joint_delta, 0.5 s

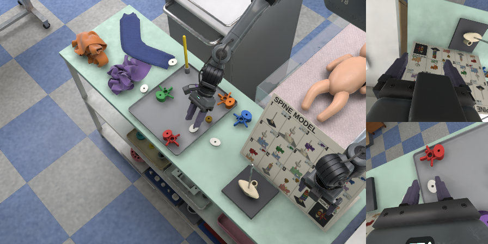R joints -16 24 -5 77 -14 -17 -143, 399 -364 72, 61 8 -79, -9 -98 -17, 41. L joints -7 -1 -6 106 -13 -99 19, 388 182 236, 0 0 -100, 0 -100 0, 94. Torso joints 716. Base. Camera 949 312 1504, -31 -42 -85, -73 68 -7

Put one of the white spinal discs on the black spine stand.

R510547410465580603390500 L500500500499500501500500 B500500500
